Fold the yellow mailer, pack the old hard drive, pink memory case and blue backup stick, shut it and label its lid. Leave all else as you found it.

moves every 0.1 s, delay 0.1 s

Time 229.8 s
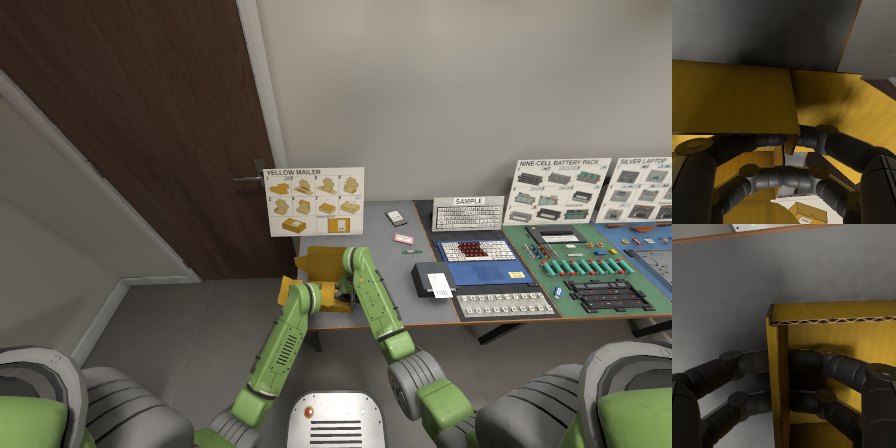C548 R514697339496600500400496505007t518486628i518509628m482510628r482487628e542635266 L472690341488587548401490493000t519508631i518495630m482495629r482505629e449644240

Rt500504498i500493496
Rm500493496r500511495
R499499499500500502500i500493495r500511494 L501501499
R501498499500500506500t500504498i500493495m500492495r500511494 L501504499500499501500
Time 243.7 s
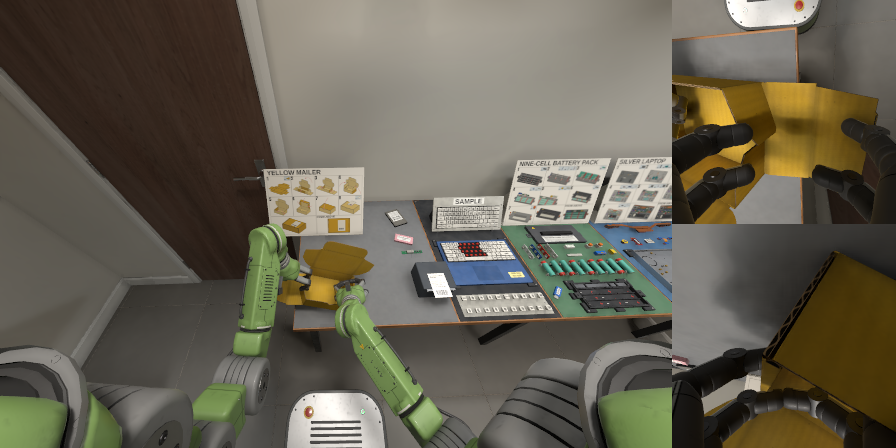C548 R513689347503568573403519487008t519488631i518512630m482504631r482493630e555641238 L465673339513599500401513504072t519557647i518469630m482469630r482532631e452636267

Lt500501500
hold
Lt500499500
Lt500498500
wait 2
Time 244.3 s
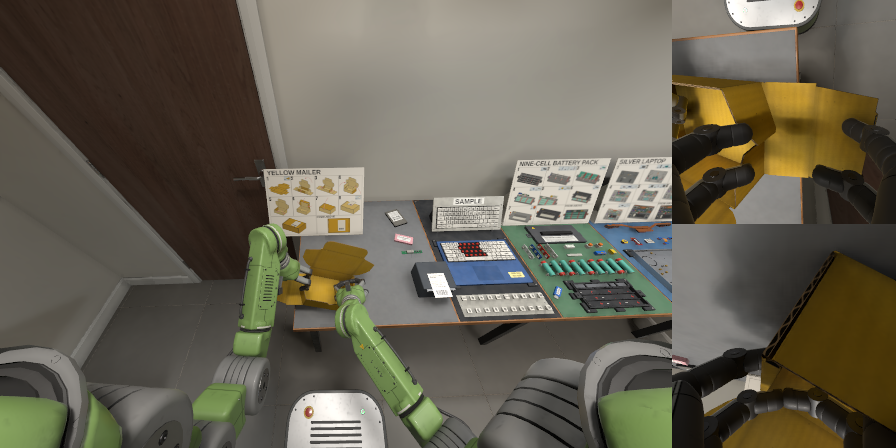C548 R513689347503568573403519487008t519488631i518512630m482504631r482493630e555641238 L465673339513599500401513504072t519557647i518468630m482469630r482532631e452636267

hold
hold
Lt500501501i500504499m500504499r500496499
Lt500491503i500517494m500517494r500483493
Lt500475501i500528486m500527486r500472485
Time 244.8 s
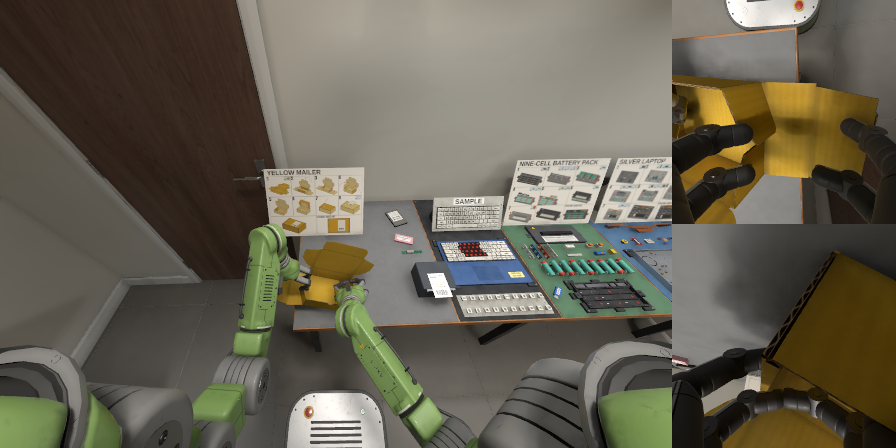C548 R513689347503568573403519487008t519488631i518512630m482504631r482493630e555641238 L465673339513599500401513504065t519554648i518474629m482474629r482526629e452636267

Lt500467498i500527485m500527485r500473485
Lt500474495i500515493m500515493r500485493
Lt500532498i500475512m500475512r500525512
Lt500536500
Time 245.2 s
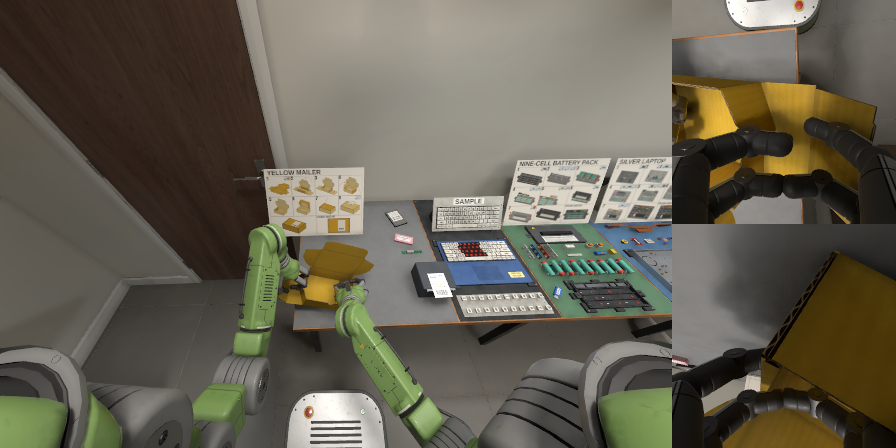C548 R513689347503568573403519487008t519488631i518512630m482504631r482493630e555641238 L465673339513599500401513504010t519523646i518497617m482493620r482507620e452636267

Lt500525499
Lt500505499
hold
Lt500501500m500499500
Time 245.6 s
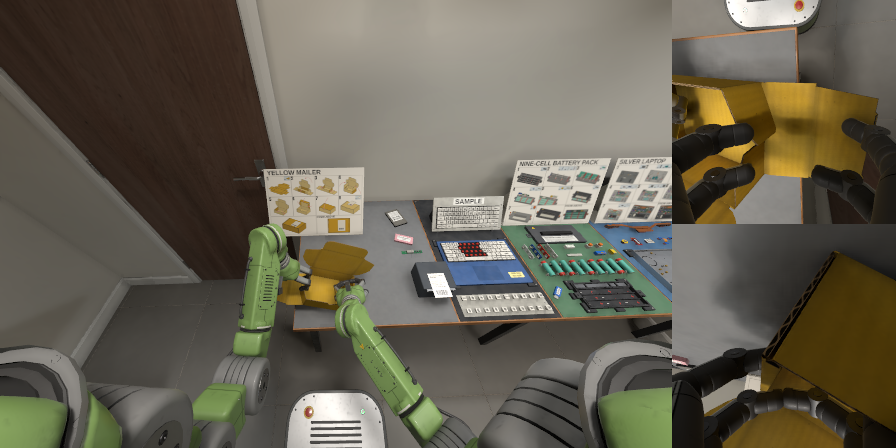C548 R513689347503568573403519487008t519488631i518512630m482504631r482493630e555641238 L465673339513599500401513504072t519557647i518469631m482469631r482531630e452636267

hold
hold
Lt500499500
hold
hold
Lt500499500
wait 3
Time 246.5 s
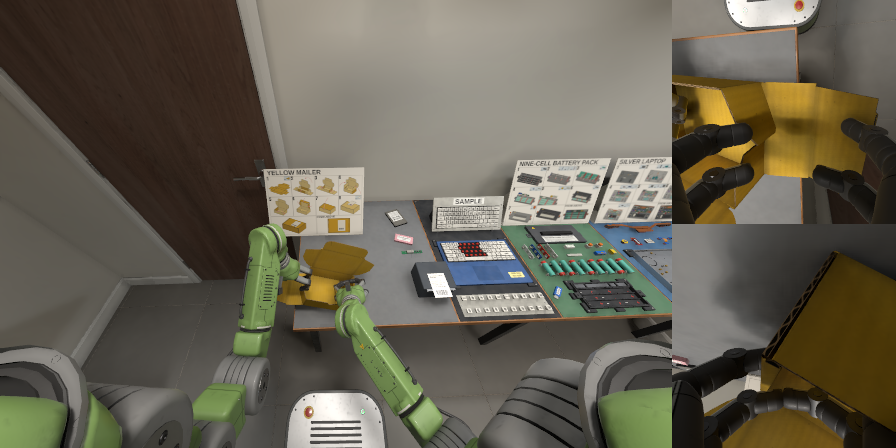C548 R513689347503568573403519487008t519488631i518512630m482504631r482493630e555641238 L465673339513599500401513504072t519556647i518468631m482468631r482532630e452636267

Lt500501501i500505498m500506498r500495498
Rr500505498 Lt500489503i500519493m500519493r500481493
Lt500473501i500529485m500529485r500471485
Lt500467497i500526485m500526485r500474485
Lt500474495i500514494m500514494r500486494
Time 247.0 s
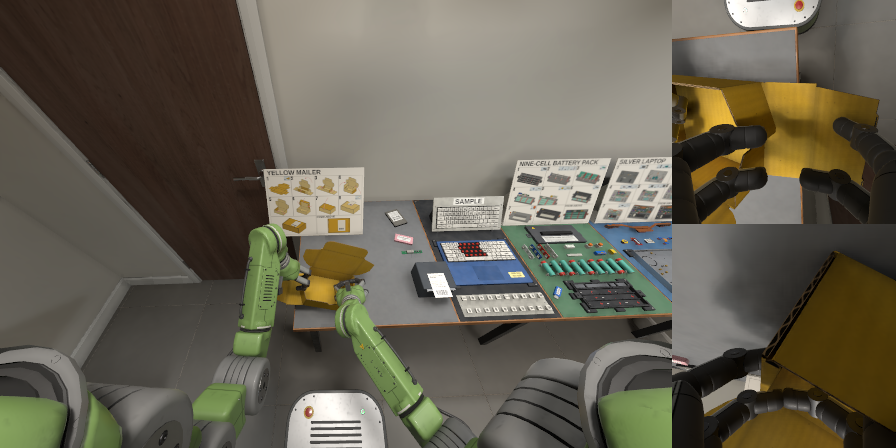C548 R513689347503568573403519487008t519488631i518512630m482504631r482493630e555641238 L465673339513599500401513504043t519544649i518485624m482485624r482515624e452636267

R500502499 Lt500534498i500474512m500475511r500525512
R500499499 Lt500537501m500475512
R499497500 Lt500526499m500477508
R497496500i500496498r500504499 Lt500504498
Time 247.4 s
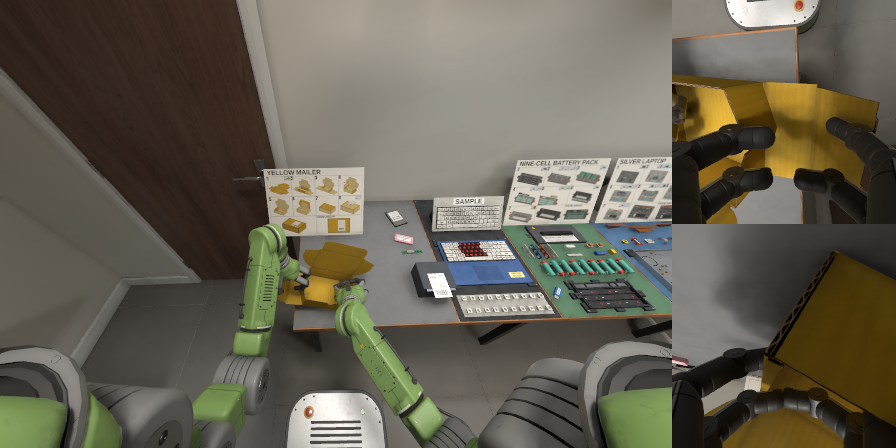C548 R513689347503569572403519487008t519488631i518512630m482505631r482493630e555641238 L465673339513599500401513504058t519553648i518479628m482478629r482522628e452636267

R496495501500499500500t499502499 Lt500500499
R496496500 Lt500501500
R497496501
R497497501500499501500
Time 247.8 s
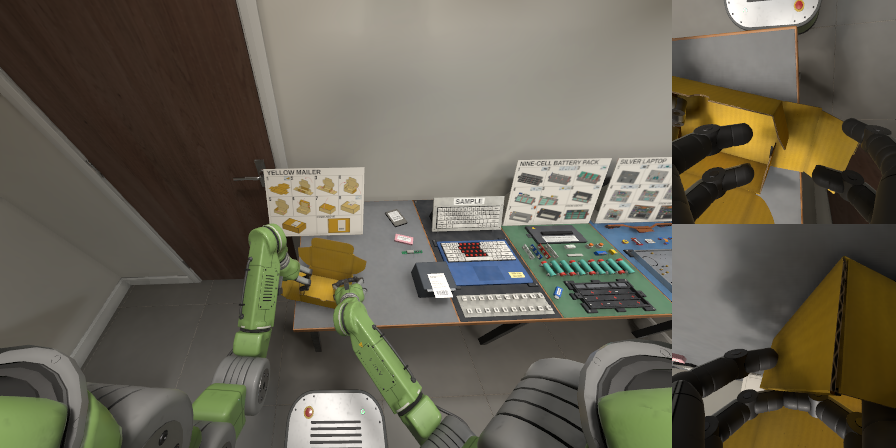C548 R512688347503569572403519486006t518488631i518511629m482505631r482493631e554641239 L465673339513599500401513504073t519557646i518468630m482468631r482531630e452636266

R498498500 Lt500499500
R499499499500500500500i500498499r500505498
R500502499 Lt500499500
R500506499
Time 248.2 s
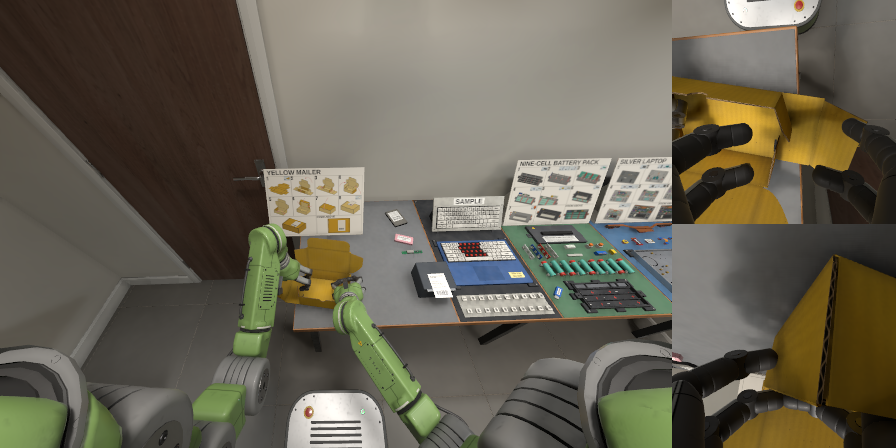C548 R511687347502569572403518485006t518488631i518510629m482505632r482493631e554641239 L465673339513599500401513504072t519557647i518468630m482468630r482532630e452636266

R500508499
R501509499
Lt500501500
Lt500495503i500513496m500514496r500487496
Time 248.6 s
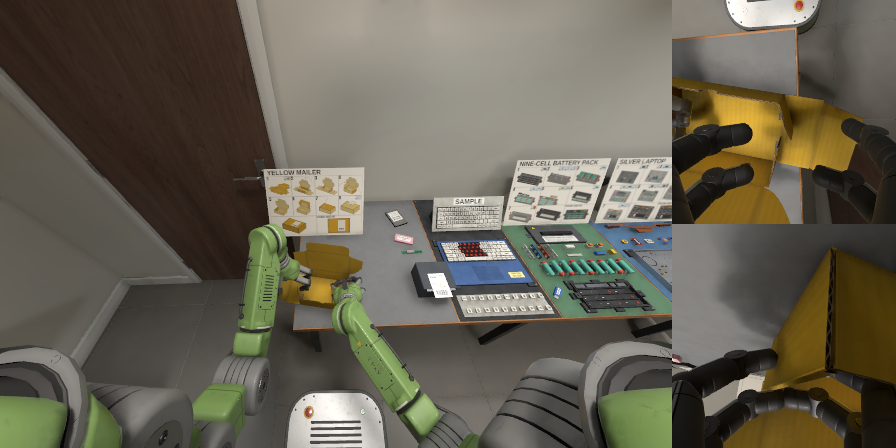C548 R511688348502569573403519485006t518488631i518510629m482505631r482493630e554641240 L465673339513599500401513504072t519556647i518468630m482468630r482532630e452636267

Lt500479502i500525488m500526488r500475488
Lt500466499i500530483m500531483r500470483
Lt500470496i500520490m500519490r500481490
Lt500482495i500506500m500506500r500494500
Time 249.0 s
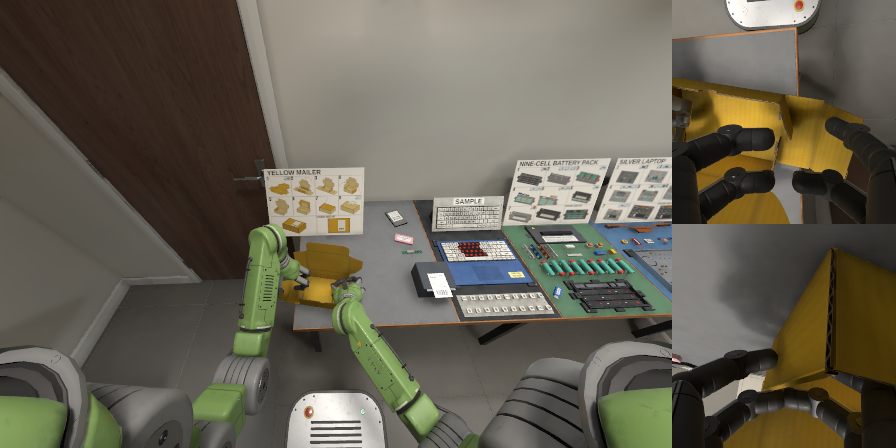C548 R511688348502569573403519485006t518488631i518510629m482505631r482493630e554641240 L465673339513599500401513504030t519536649i518490620m482491620r482510620e452636267

Lt500540500i500471515m500475512r500525513
Lt500539501i500470514r500525511
Rt501503498i499498499r500504500 Lt500526499
Lt500504498
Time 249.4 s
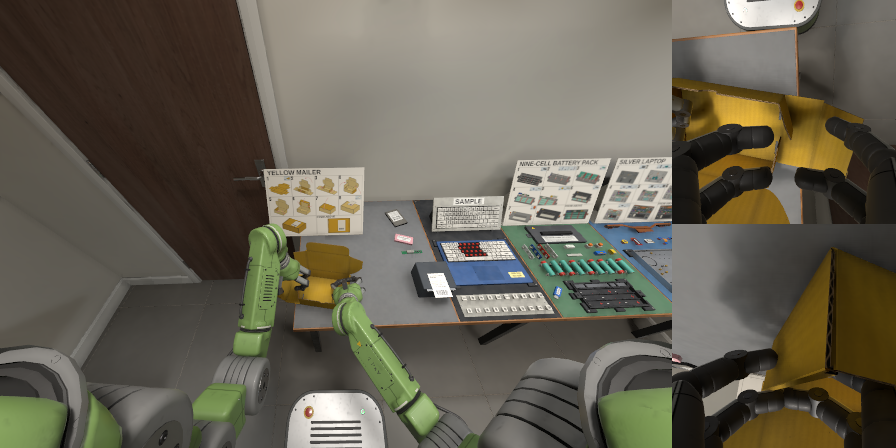C548 R511688348502569573403519485006t518488631i518510629m482505631r482493630e554641240 L465673339513599500401513504059t519553649i518478629m482478629r482523629e452636267

Lt500500499
Lt500502500
Lm500499500
Lt500500501
Lt500499500
Rt500506496i499492495m500488493r500510496 L498500501499500499500t500498500i500484516m500485516r500516516
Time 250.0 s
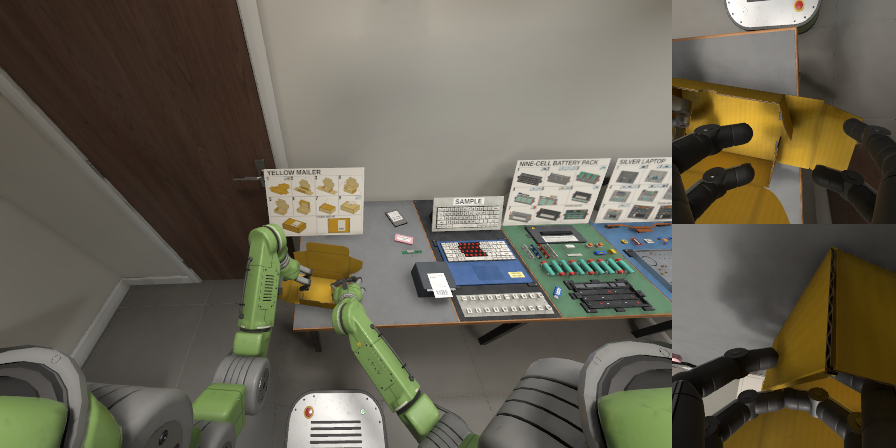C548 R511688348502569573403519485005t519489631i518510629m482505631r482493630e554641240 L465673339513599500401513504074t519558647i518469631m482468631r482531631e452636267

R502507499499498500500t500513492i499483489m500479485r500519489 L493500501499500498500m500484516
R502507500499497500500t499519486i499475480m500471475r500527479 L489499501500499497500
R503506500498497500500t499520484i500473478m500470473r500528477 L488499501500499497500i500497503r500503503
R502506500498497500500m500471474r500529476 L488500501500499497500t500498500
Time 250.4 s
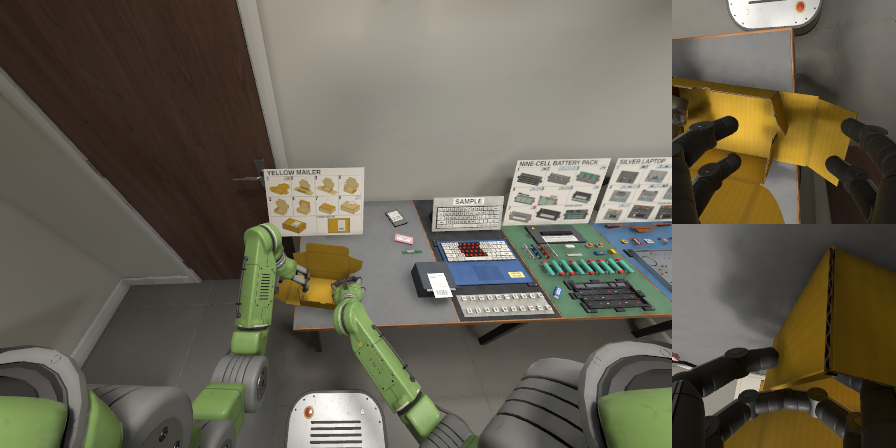C548 R511688348501568573403519483004t519489631i518510629m482504630r482494629e554641239 L462673340516599500401516504088t519556647i518453646m482452646r482547646e451636267

R502506500499497500500 L487500502499499497500t500495500
R502506500499497500500t501521483r500528477 L487499502499499497500t500497500i500504500m500504500r500496500
R502506500499496500500m500470475 L488499502500499497500t500489500i500519499m500519499r500482499
R501507500499496500500 L488500501500499496500t500496500i500499500m500499500r500501500
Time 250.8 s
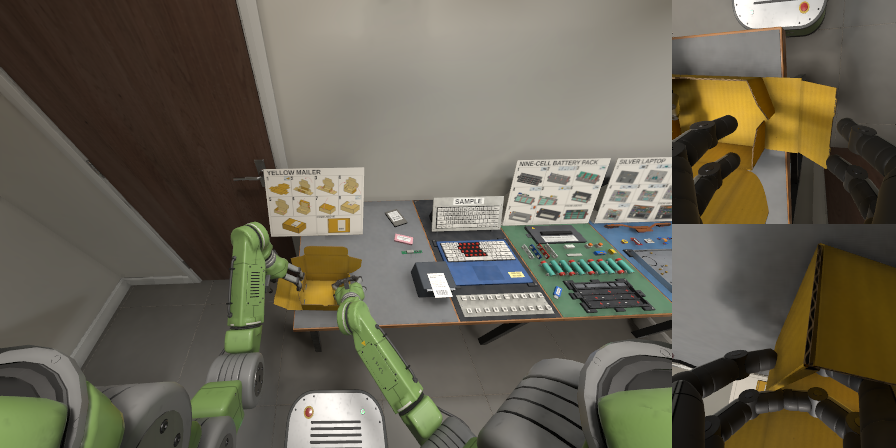C548 R511688349498569573404519479004t518489631i518509629m482504630r482494629e554641239 L457673340521598499402521502084t519552647i518453647m482453647r482547647e449635268

R502506500499497500500i499475479 L487500501500499497500
R502506500498497501500 L490500501500499498500
R502506500498497500500 L495500501
R502507500499497500500
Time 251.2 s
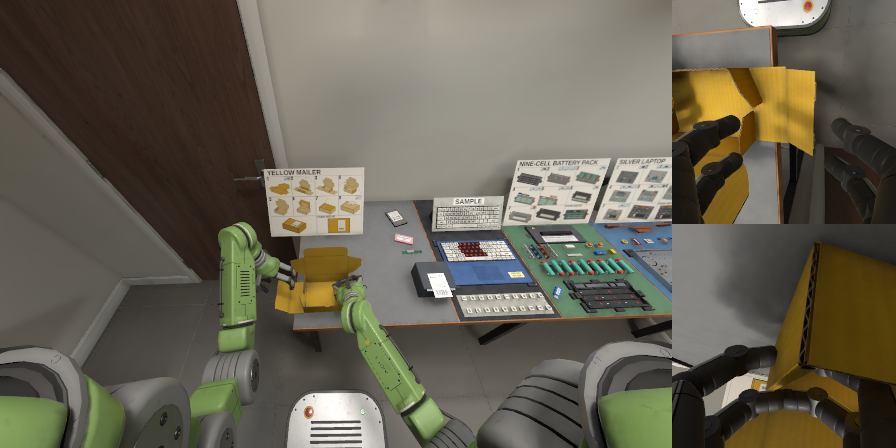C548 R511688349494569572405519474003t520489631i518508629m482504630r482494629e555641238 L452673341525597499403525501079t519548647i518453647m482453647r482546647e447635269

L500499500500500500500
hold
hold
hold
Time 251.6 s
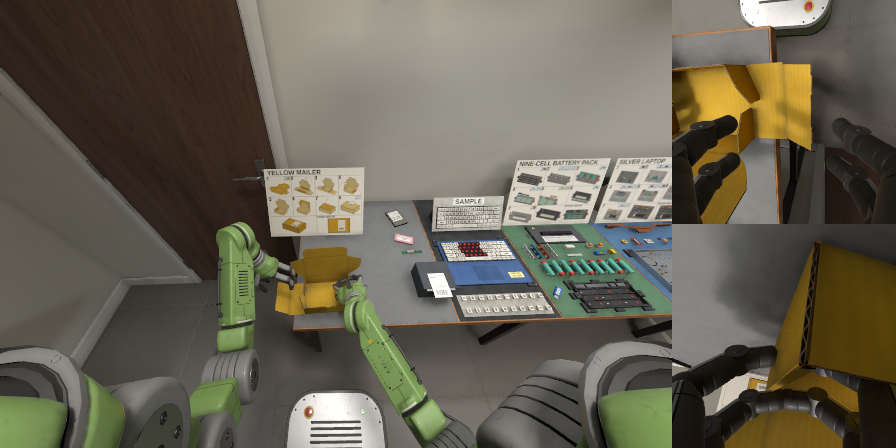C548 R511688349492568572406519472003t521489631i518508629m482504630r482494630e555641237 L451672341526597499403526501080t519548647i518452647m482452647r482548647e447635269

hold
L501500501
L501501502
hold
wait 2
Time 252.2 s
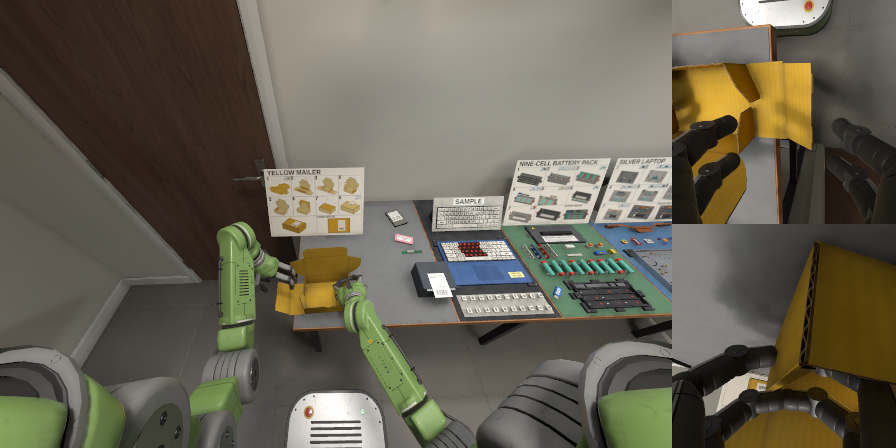C548 R511688349492568572406519472003t521489631i518508629m482504630r482494630e555641237 L452673341526597499403526501080t519548647i518452647m482452647r482548647e447635269

L499515493500497500500
L498531486500494500500
L498537484500493500500
L499534488500495500500
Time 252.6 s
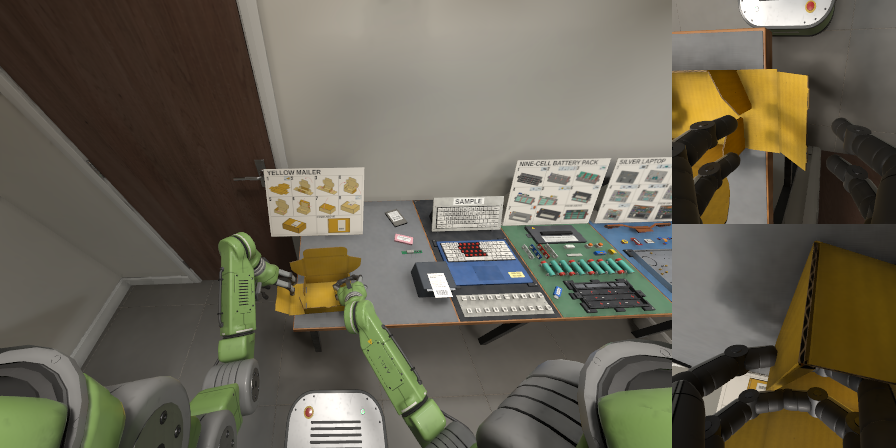C548 R511688349492568572406519472003t521489631i518508629m482504630r482494630e555641237 L451681337526597501403526495080t519548647i518452647m482452647r482548647e448638265

L501532494500497500500
L503528499
Rt497520484i501475479 L509518501
Ri501475479 L515507502
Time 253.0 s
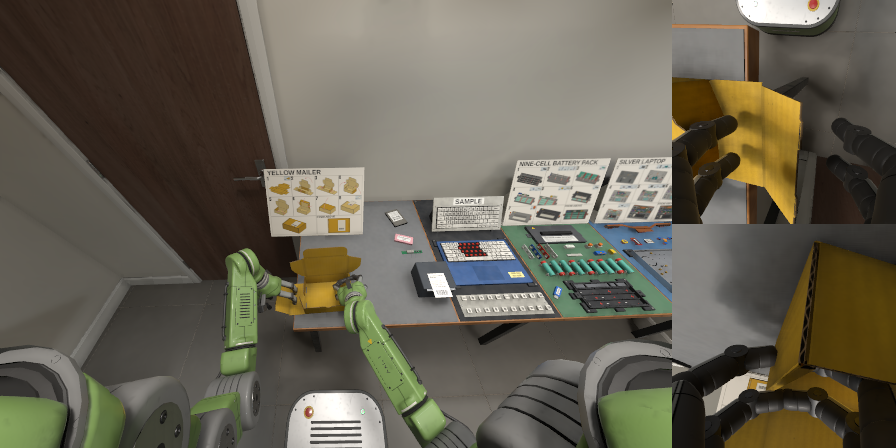C548 R512688349492568572406519472003t520489631i518508629m482504630r482494630e555641237 L452695335526597501404526492080t519548647i518452647m482452647r482548647e449642259

Rt498521483i501475479r500528476 L518501505
Rt501523482i501476480 L518500507
Ri501476480r500528477 L517500505
L518500502
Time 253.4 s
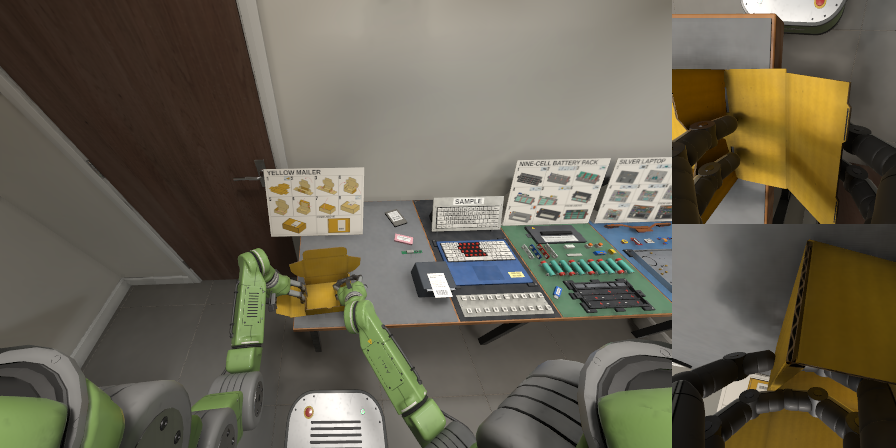C548 R511688349492568573406519472004t517488632i518508629m482504630r482495630e555641237 L460695337525597501404525492080t519548647i518452647m482452647r482548647e450642261

L518500498
L517500495
L516500491
L514500489
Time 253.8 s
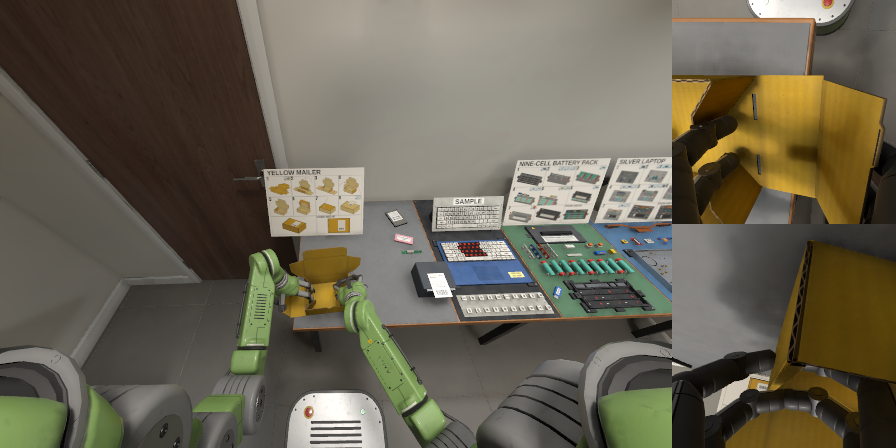C548 R512688349492568573406519472004t517488632i518508629m482504630r482495630e555641237 L466695336525597502404525492080t519548647i518452647m482452647r482548647e451642259

L508500492
hold
hold
hold
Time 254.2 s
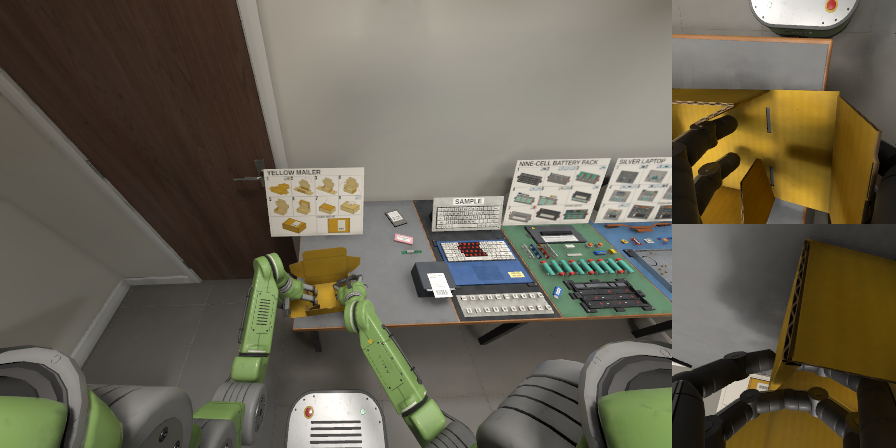C548 R511688349492568573406519472004t517488632i518508629m482505630r482495630e554641237 L469695333525597502404526492080t519548647i518452647m482452647r482548647e451642256

hold
Rt502523481i500476481m500470474r500528476
hold
hold
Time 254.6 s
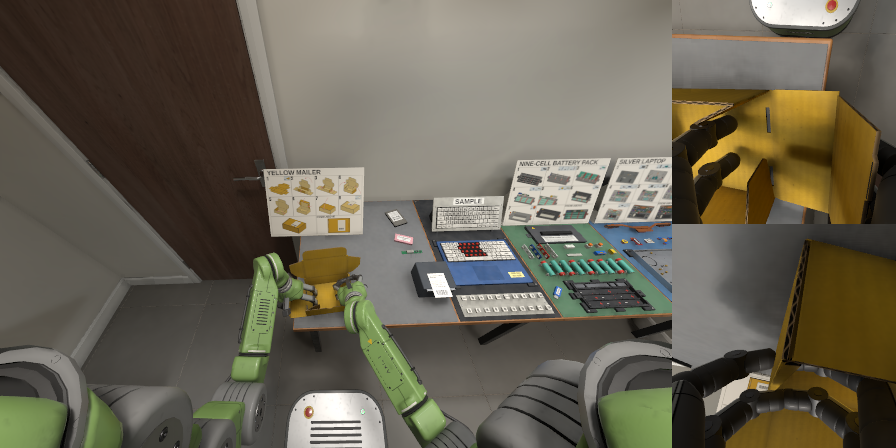C548 R511688349492568573406519472003t520489632i518508629m482504630r482495630e555641237 L469695333526597502404526492080t519548647i518452647m482452647r482548647e451642256

L505496498500497500500
L509490497500495499500
L508486498500496498500
L506484502500498497500t500499500
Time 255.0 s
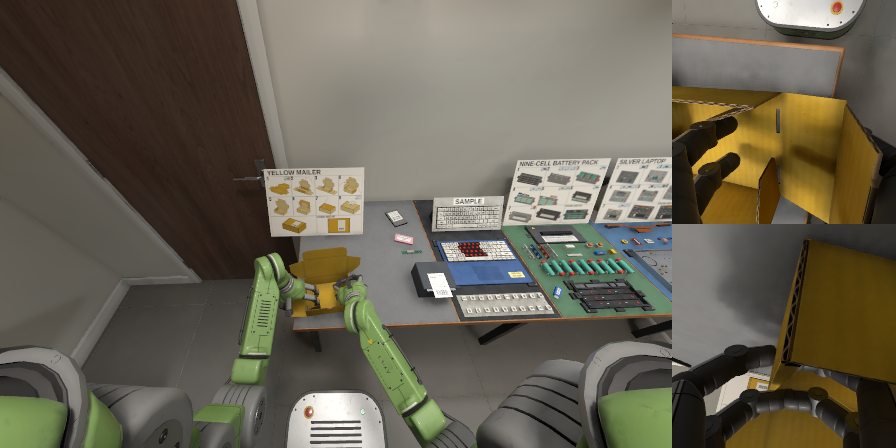C548 R511688349492568573406519472002t521489632i518508629m482504630r482495630e555641237 L471692333526596503404527487081t519549647i518452647m482452647r482548647e451642255

L505484504500500496500
L506484505501500495500
L507485505501500493500t500499499
L509486505501500492500
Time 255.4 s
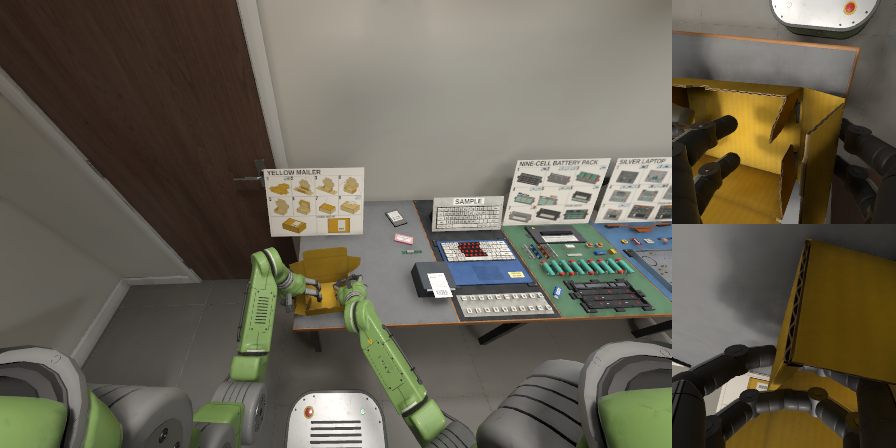C548 R511688349492568573406519472003t521489632i518508629m482504630r482495630e555641237 L474685334532594504406533487080t519549647i518452647m482452647r482548647e451642256

L511488506501500492500
L511490505501500493500t500499500
L507494503500500495500
Rt497522481i501477482 L501498501500500498500
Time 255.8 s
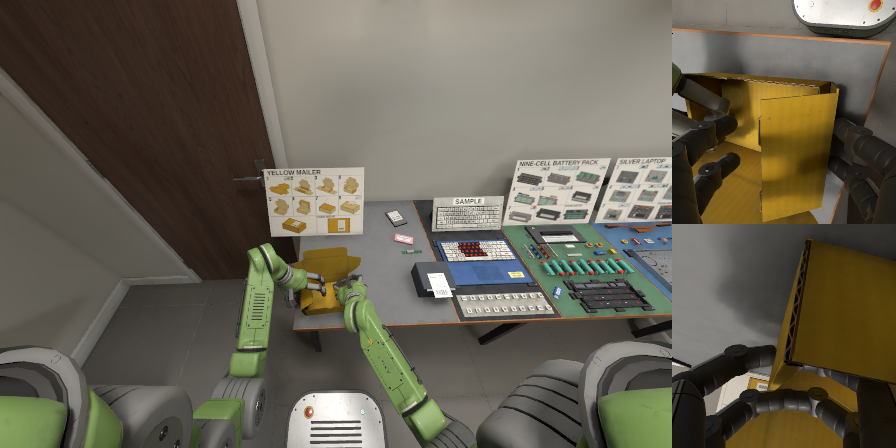C548 R511688349492568573406519472003t521489632i518508629m482504630r482495630e555641237 L479680336543590505411543487080t519548646i518452647m482452647r482548647e451641258

L489501499500500502500
L478502497500500504500
L473500496499500506500
L472495496498500508500
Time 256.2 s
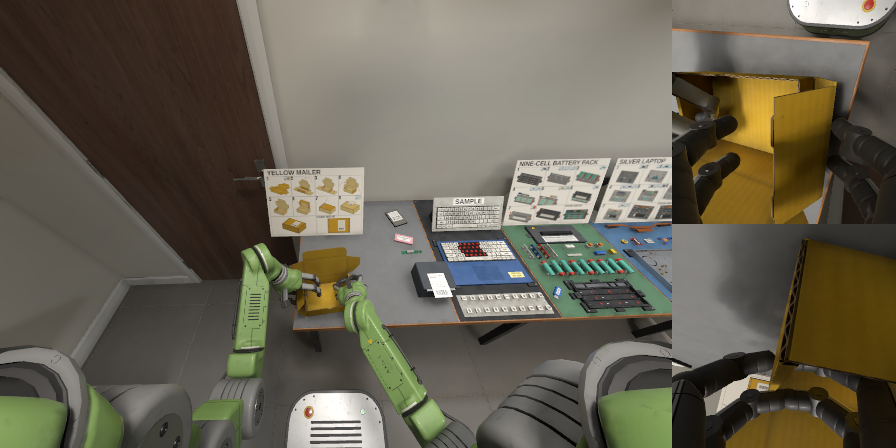C548 R511688349492568573406519472005t516487632i518508629m482505630r482495630e555641237 L472680335540592505409540487080t519548646i518452647m482452647r482548647e451641258

L476484497498500509500
L484475498499500510500t500498501i500502500m500503500r500497500
Rt503524479i501477483 L503476500498500512500t500492495i500508494m500508494r500492495
L518482501498501513500t500489490i500512489m500512489r500488489
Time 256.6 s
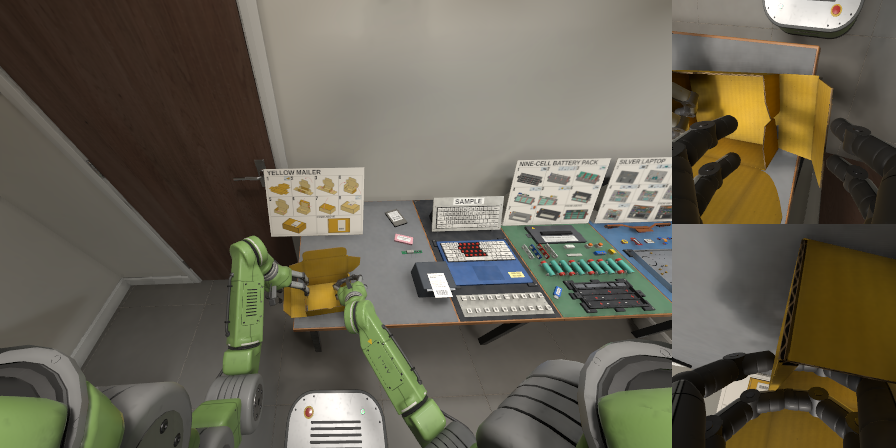C548 R512688349492568573406519472004t516487632i518507629m482505630r482495630e555641237 L464673334527596504405527486077t519546646i518453647m482454647r482547646e450639259

L516490502498501509500t500489487i500513485m500512485r500487485
L507497501t500496493i500504493m500504493r500496493
L501500500i500503494m500503494r500497494
Le500498499
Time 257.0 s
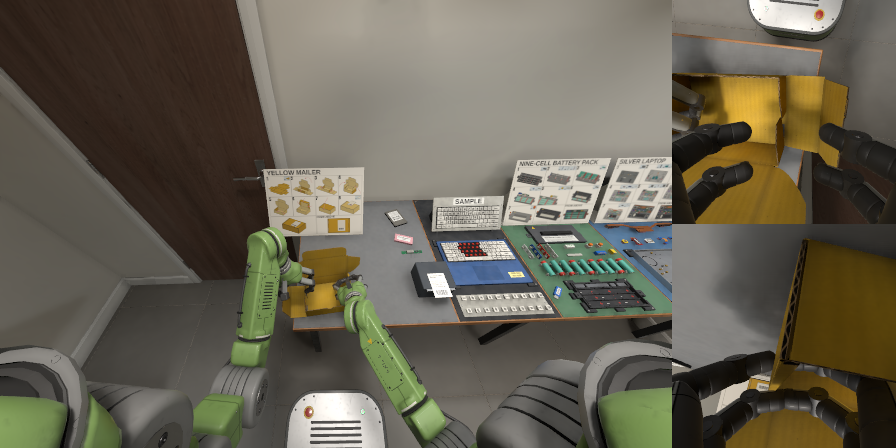C548 R511688349492568573406519472003t516488632i518508629m482505630r482495630e554641237 L468670334517599501402517486052t519535634i518467633m482466633r482534634e452636262

Lt500499499
Lt500497497m500501500
L496501500t500496500i500505498m500505498r500495498
Re500502500 L477505497501499496500t500498498i500499500m500499500r500501500e494498490
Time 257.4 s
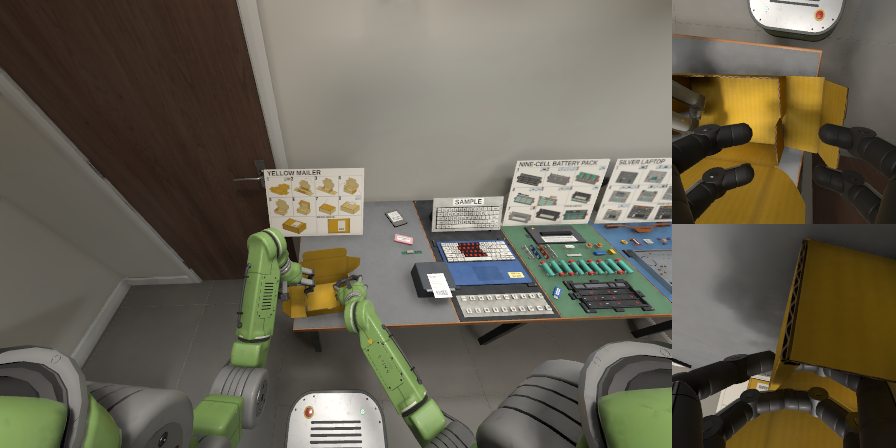C548 R511689349492568573406519472003t516488632i518508629m482505630r482495630e554641237 L468670334517599501402517486049t519533633i518468630m482468631r482532631e452636262

L457510493502499492500t500499498i500499501m500499501r500501501
L447513490502499491500m500498501
Rt503523478i499477483 L447515490502499492500m500499500r500501500
Ri499477483 L455524492501499493500
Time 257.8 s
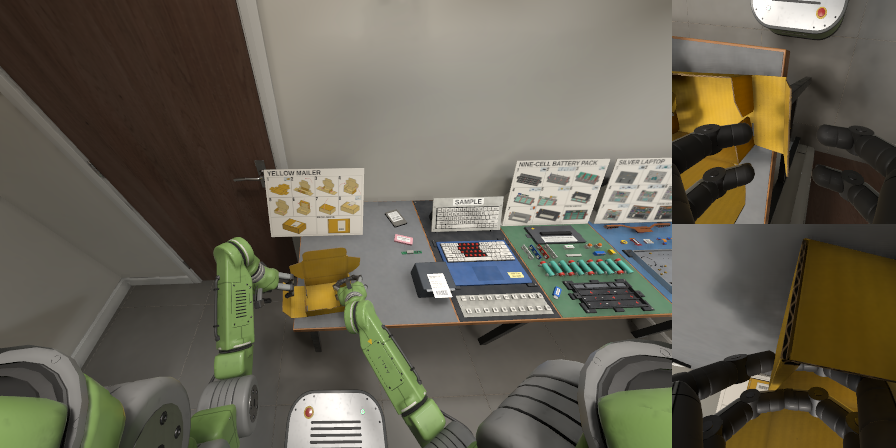C548 R511689349492568573406519472003t516488632i518508629m482505630r482495630e555641237 L451675331528596504405528486047t519532631i518468631m482468631r482532631e449637258

R501507499i499477484 L466534495501500495500
Ri498477484 L485542498
Ri498477484 L504542501500500500500
Ri498477484 L522527504500499500500
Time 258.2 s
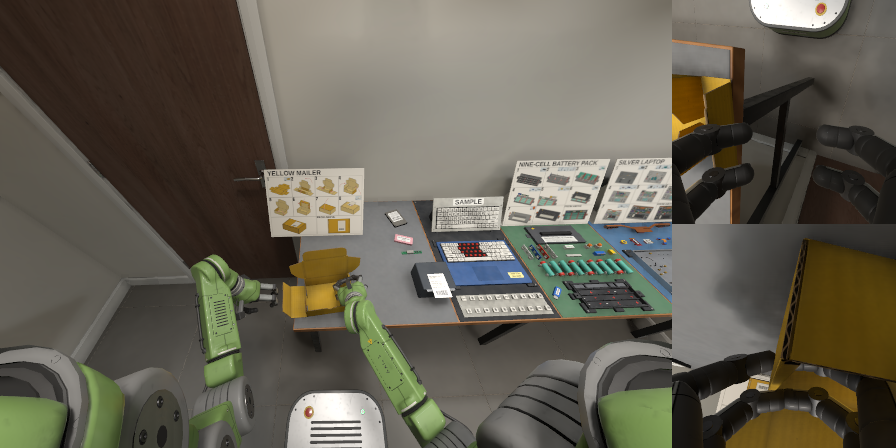C548 R512689349492568572406519472003t516488632i518508629m482505630r482495630e555641237 L441692329535594505407535486047t519532631i518468631m482468630r482532630e447640256

Ri498478484 L533508506501499499500
Ri498478484 L537494507501500499500
Ri498478484 L537487508501500498500
Ri497478484 L537485508
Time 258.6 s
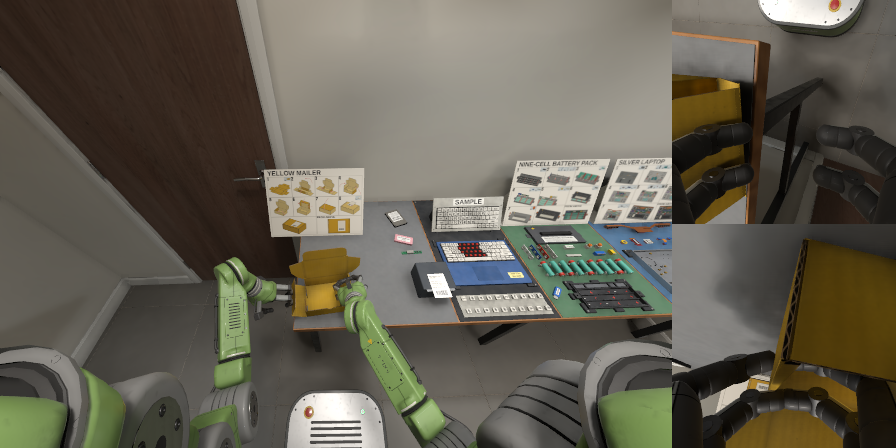C548 R511689349492568572406519472003t516488632i518508629m482505630r482495630e555641237 L453692332536593506408536486047t519532631i518468631m482468630r482532630e448641254

Ri497478484 L537487508
Ri497478484 L537491508i500499500
Ri497478484 L537494509t500498500i500503500m500503500r500497500
Rt503523477i497478484 L532498508500500500500t500496500i500505500m500505500r500495500
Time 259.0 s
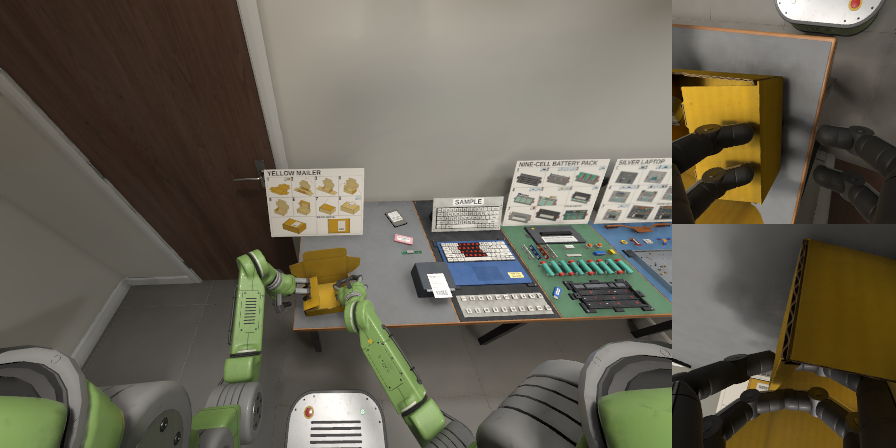C548 R511689349492568572406519472003t516488632i518508629m482505630r482495630e555641237 L469687335537593506408537486047t519532631i518469631m482468630r482532630e450641256

Ri497478484 L526502505500500501500
Ri496478484 L514507503500500505500t500494500i500505500m500505500r500495500
Ri496478484 L504511501499500508500i500505500m500505500r500495500
Ri496478484 L499513500498500511500t500501500i500505500m500505500r500500501
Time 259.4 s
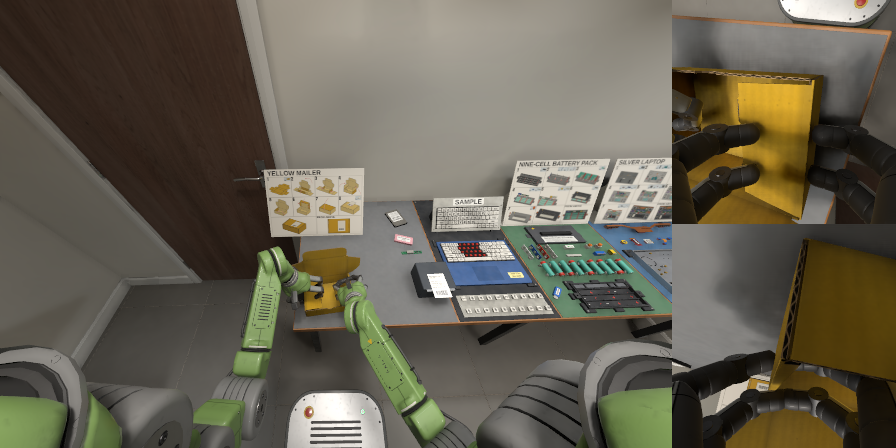C548 R511689349492568573406519472003t516488632i518508629m482505630r482495630e555641237 L477689337532595505406532486037t519528631i518475630m482474630r482527630e452641258

Ri496478484 L499514499498500512500i500502500m500505500r500501500
Ri496478484 L498514499498500512500t500502500i500499500m500505500
Ri496478484 L497514500498500513500t500499499i500501500m500501500r500499499
Ri496478485 L496513500498500514500t500495498i500506498m500504498r500493498
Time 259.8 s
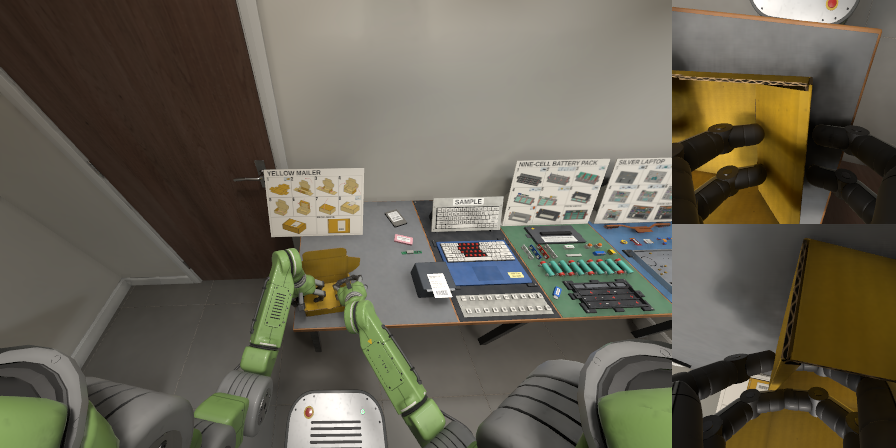C548 R511689349492568573406519472003t516488632i518508629m482505630r482495630e554641237 L476694337515599502402515485036t519528631i518477630m482479630r482527631e453640260

Ri495478485 L496512499498500512500t500495498i500507498m500504498
Ri495478485 L496507499499500505500t500496499m500505498r500494498
Ri495478485 L496502499501500498500t500497500i500504499m500504499r500496499
Ri495478485 L496500500501500495500t500497500i500504499m500504499r500496499
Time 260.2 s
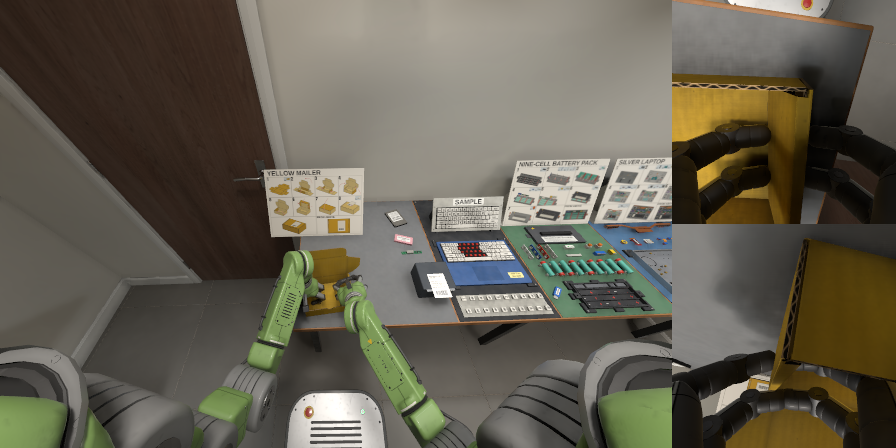C548 R511689349492568572406519472003t516488632i518508629m482505630r482495630e554641237 L474698337503600500401503485025t518523629i518483629m482482629r482520628e455640262

Ri495478485 L496500500501500494500t500496500i500506499m500506499r500495500
Ri495478485 L496500500501500494500t500496499i500507498m500507498r500495499
Ri494478485 L496500499501500495500t500495499i500508497m500509497r500495499
Ri494478485 Li500509496r500495498
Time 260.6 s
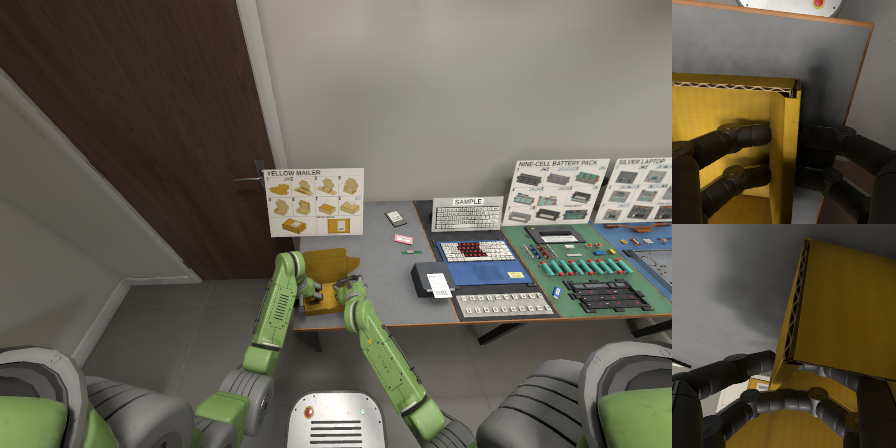C548 R511689349492568572406518472004t516488632i518508629m482505630r482495630e554641237 L474698337511599502402511485019t518518629i518484630m482483630r482515628e454641260

Ri494478485 Lt500497499i500509496m500510496r500495498
Ri494478485 L497500499500500499500i500509496r500495498
Rt503523476i494478485 Lt500498499i500509495m500509495
Ri494478485 Lm500509495r500495497
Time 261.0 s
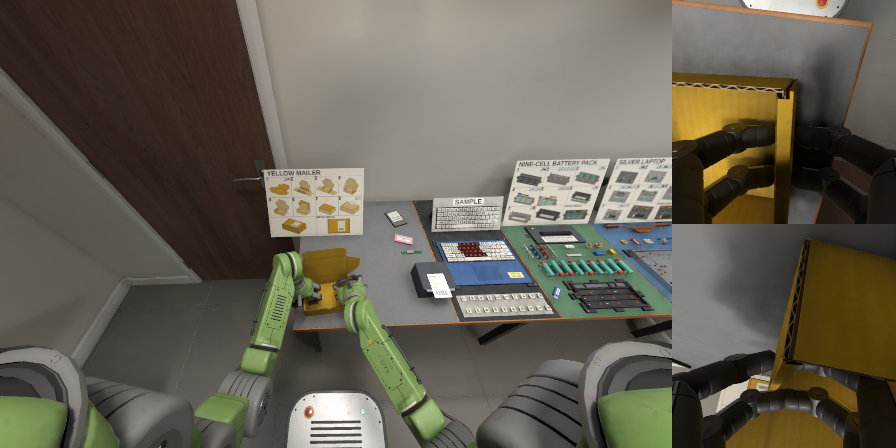C548 R511689349492568572406518472003t516488632i518508629m482505630r482495630e554641237 L473698337513599502402513485011t518515628i518488629m482487629r482513627e453641260

Ri494478485 Lt500498499i500508495r500494497
Ri493478485 Li500507496m500507496r500494497
Ri493478485 Lt500493499i500511496m500511496r500489497
Ri493478485 Lt500493499i500511496m500512495r500489496
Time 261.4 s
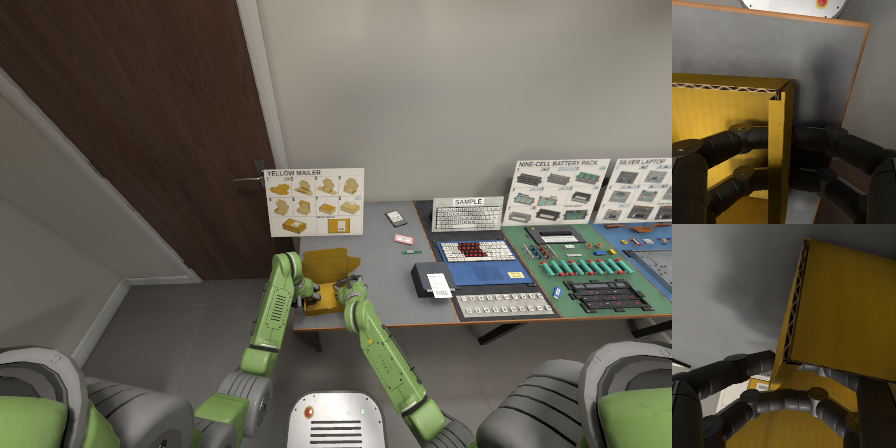C548 R511689349492568572406519472003t516488632i518508629m482505630r482495630e554641237 L473698337513599502402513485005t518513627i518492626m482491627r482511626e453641260

Ri493478485 Li500512494r500488495
Ri493478485 Lt500495497i500511494r500489494
Ri493478485 Lt500498498i500505497m500505497r500495497
Ri492478485 Lt500501500i500500499m500500499r500500499
Ri492478485 Li500499500m500499500r500501500
